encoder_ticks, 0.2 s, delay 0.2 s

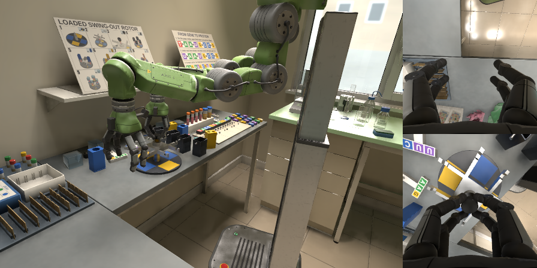R joints -45 39 21 33 38 -114 -118, 489 212 133, 0 0 -100, -93 -36 0, 11, tips 19 -13 146, 18 14 146, -18 11 146, -18 -11 146. L joints 46 -3 74 33 47 -131 -13, 404 540 185, 0 0 -100, -97 24 0, 87, tips 18 52 147, 18 -51 146, -18 -51 147, -18 51 147. Torso joints 804. Base. Camera -12 1083 527, 31 -88 -35, -93 -35 7
1535,2490,2286,2428,2475,750,703,11,19,-13,146,18,14,146,-18,11,146,-18,-11,146,2577,2015,2885,2428,2585,563,1901,87,18,52,147,18,-51,146,-18,-51,147,-18,51,147,804,0,0,2048

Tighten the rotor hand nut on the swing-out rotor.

1536,2482,2331,2376,2467,769,1084,0,19,-3,142,18,0,141,-18,0,141,-18,0,141,2577,2013,2886,2429,2585,563,1901,88,18,52,147,18,-51,146,-18,-52,147,-18,51,147,804,0,0,2048
